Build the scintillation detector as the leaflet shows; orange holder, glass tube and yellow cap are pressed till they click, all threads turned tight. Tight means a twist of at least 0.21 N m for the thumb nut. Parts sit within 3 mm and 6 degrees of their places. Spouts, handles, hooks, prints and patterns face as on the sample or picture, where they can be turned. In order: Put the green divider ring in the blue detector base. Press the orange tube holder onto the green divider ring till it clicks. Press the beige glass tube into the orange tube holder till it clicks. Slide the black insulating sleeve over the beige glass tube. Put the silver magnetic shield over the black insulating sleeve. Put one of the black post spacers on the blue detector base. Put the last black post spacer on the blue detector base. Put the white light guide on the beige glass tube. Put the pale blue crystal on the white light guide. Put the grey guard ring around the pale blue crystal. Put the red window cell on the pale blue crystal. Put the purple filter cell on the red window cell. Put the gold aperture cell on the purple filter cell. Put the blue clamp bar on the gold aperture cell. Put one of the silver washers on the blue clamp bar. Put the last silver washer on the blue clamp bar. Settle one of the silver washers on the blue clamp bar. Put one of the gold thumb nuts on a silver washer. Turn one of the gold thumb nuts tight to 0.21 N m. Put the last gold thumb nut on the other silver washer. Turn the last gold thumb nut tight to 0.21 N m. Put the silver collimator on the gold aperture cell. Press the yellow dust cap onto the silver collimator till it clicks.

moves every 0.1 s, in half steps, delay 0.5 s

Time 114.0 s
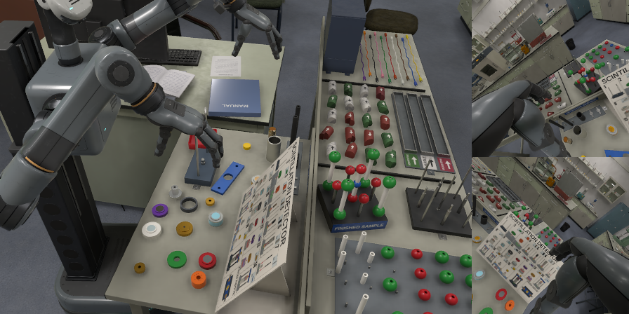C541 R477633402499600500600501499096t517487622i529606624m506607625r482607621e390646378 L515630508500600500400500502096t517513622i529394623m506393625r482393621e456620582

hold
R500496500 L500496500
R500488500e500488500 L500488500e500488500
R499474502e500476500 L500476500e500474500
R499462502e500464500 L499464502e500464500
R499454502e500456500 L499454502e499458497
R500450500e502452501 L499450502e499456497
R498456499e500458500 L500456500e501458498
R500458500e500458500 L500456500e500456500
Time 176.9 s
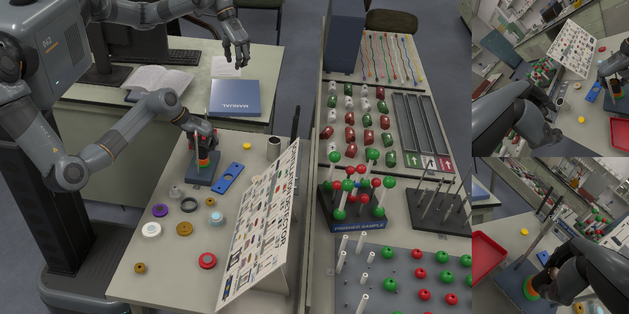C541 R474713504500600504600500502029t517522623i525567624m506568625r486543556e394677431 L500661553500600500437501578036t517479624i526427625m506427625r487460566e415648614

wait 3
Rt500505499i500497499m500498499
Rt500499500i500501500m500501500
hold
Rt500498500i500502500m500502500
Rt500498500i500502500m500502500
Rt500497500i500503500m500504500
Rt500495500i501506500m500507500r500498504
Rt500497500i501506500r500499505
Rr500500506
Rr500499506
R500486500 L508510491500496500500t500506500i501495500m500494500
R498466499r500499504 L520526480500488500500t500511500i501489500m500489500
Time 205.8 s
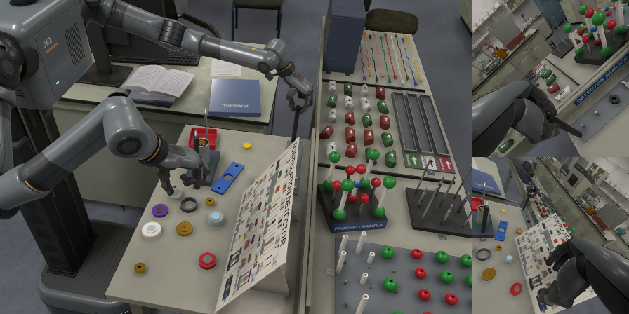C541 R472660406500600500587500549044t516516623i526577624m506577625r487541566e374655390 L558700540500600500404500529012t517470624i525440625m506443624r487460566e448646570

L501476498i500503499m500503499
L497452498t501494498i500504498m500504498r500500497
L483428494500508500500t501493498m500504498r500500497
L465418492500516500500t501492498i500504499e490492553
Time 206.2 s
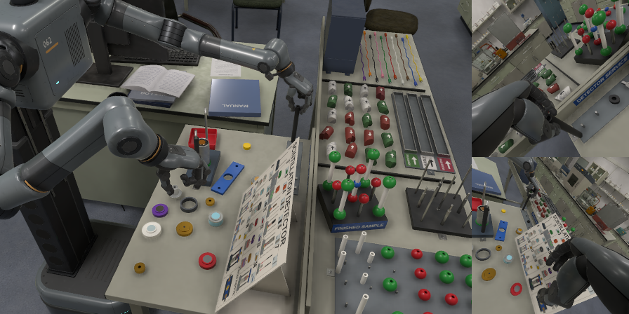C541 R472660406500600500587500549044t516516623i526577624m506577625r487541566e374655390 L558700540500600500404500529010t517470624i525440625m506446624r487460566e448646570

L445420486500524500500t500491498r500500497
L429434480499532502500t501490497i500505498m500504498
L424444477499536502500i499506498m500505498r500499497
L424446477499536502500t501490497
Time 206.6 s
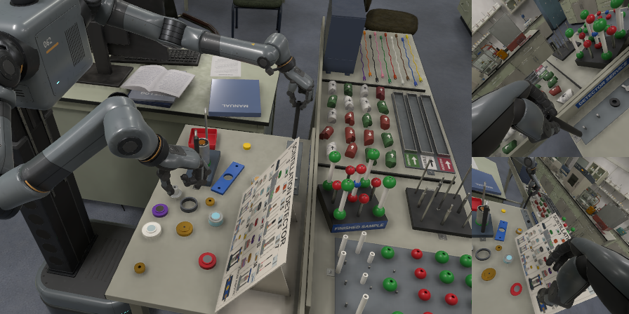C541 R472660406500600500587500549044t516516623i526577624m506577625r487541566e374655390 L557693540500600501404500529008t517467624i525441624m506446624r487460563e448645571

L423448476499538502500r500499498
L423452476499538502500t500490497r500499499
L423454476501536503500
L424454477501536503500
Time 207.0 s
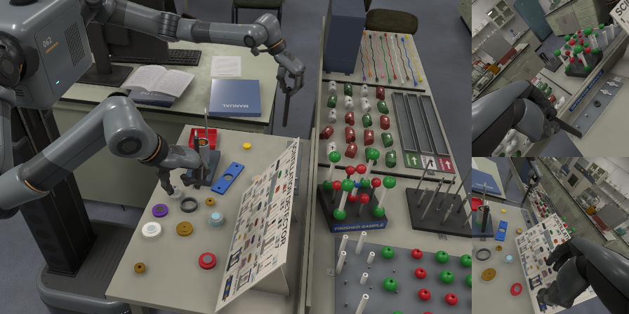C541 R472660406500600500587500549044t516516623i526577624m506577625r487541566e374655390 L545677537501600501412500547007t517466623i525441624m506446624r487460559e444645584

L424452477499536502500
L423454476499536502500
L423454476499536502500
L424454477499536502500
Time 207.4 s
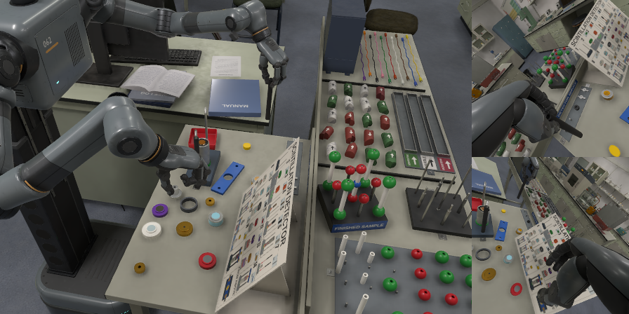C541 R472660406500600500587500549044t516516623i526577624m506577625r487541566e374655390 L528667532501600501427500569006t517466623i525441624m506446624r487458557e439645593

L423456476499536502500
L423458476501538503500
L424458477501538503500
L424458477499536502500
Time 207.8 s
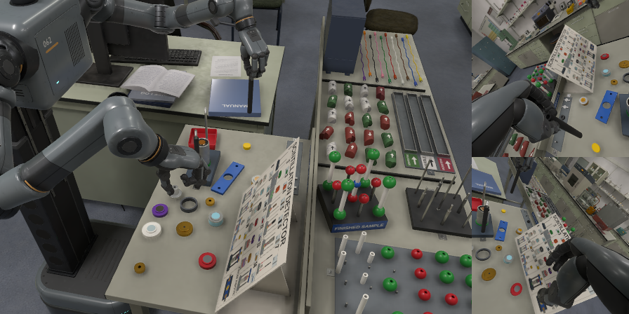C541 R472660406500600500587500549044t516516623i526577624m506577625r487541566e374655390 L512657528501600501448500585006t517466623i525441624m506446624r487458557e436644598

L424466477499536502500
L429476478499534502500
L445496481499526502500
L464514489499516502500
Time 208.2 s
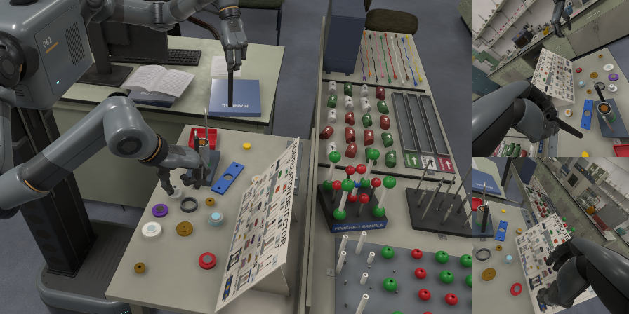C541 R472660406500600500587500549044t516516623i526577624m506577625r487541566e374655390 L495648523501600501472499596006t517466623i525441624m506446624r487458557e434642601

L484514495500508500500
hold
L500500500
L500500500499500502500
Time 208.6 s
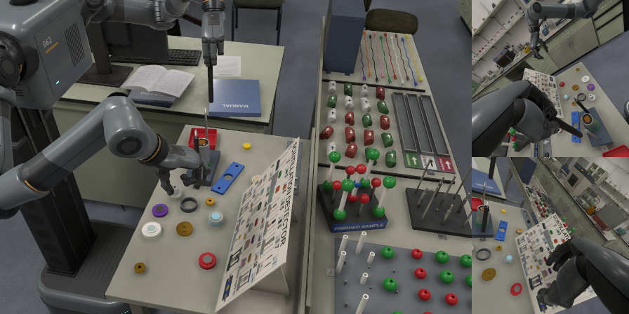C541 R472660406500600500587500549044t516516623i526577624m506577625r487541566e374655390 L480642519501600501496499600006t517466623i525441624m506446624r487458557e435641601

hold
hold
L500504500499500502500
L501508498
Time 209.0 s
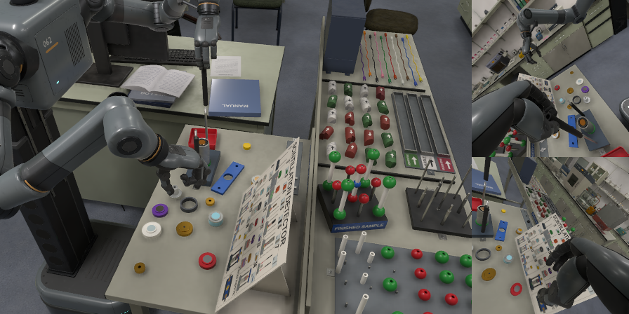C541 R472660406500600500587500549044t516516623i526577624m506577625r487541566e374655390 L477644518502600501502499600006t517466623i525441624m506446624r487458557e434643601

L501512498499500502500
L500512500
L500512500
L500510500
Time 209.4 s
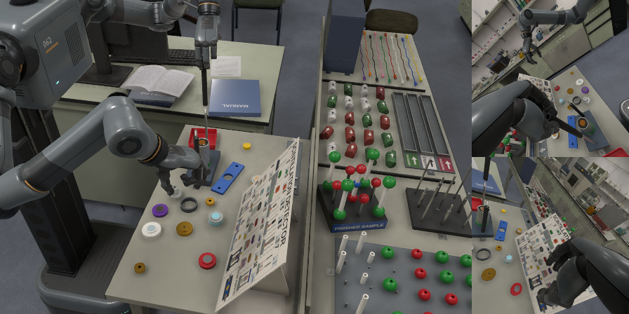C541 R472660406500600500587500549044t516516623i526577624m506577625r487541566e374655390 L477644518501600500502500600006t517466623i525441624m506446624r487458557e434643601

L500508500
L500506500
hold
hold
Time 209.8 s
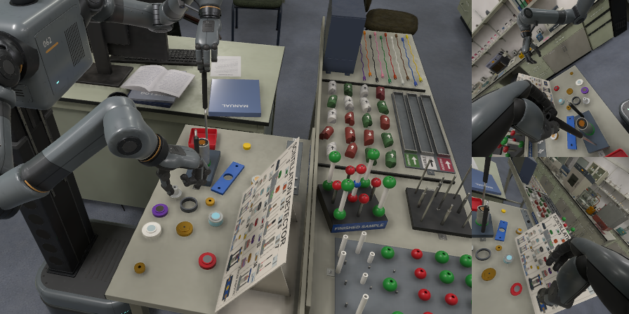C541 R472660406500600500587500549044t516516623i526577624m506577625r487541566e374655390 L477647517500600499502501600006t517466623i525441624m506446624r487458557e433644601

L499512502
L499528502
L500546500
L500554500
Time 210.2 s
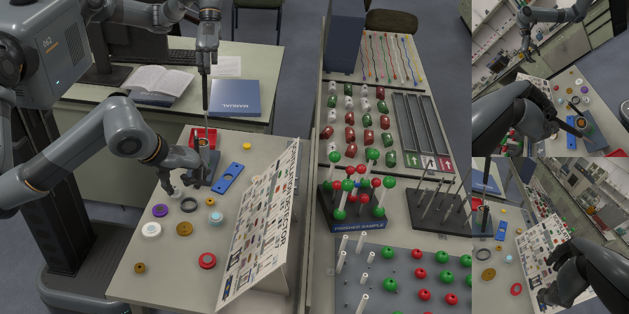C541 R472660406500600500587500549044t516516623i526577624m506577625r487541566e374655390 L477648517500600500502500600006t517466623i525441624m506446624r487458557e432645601

L500560500
L500562500
L500562500
L499562502
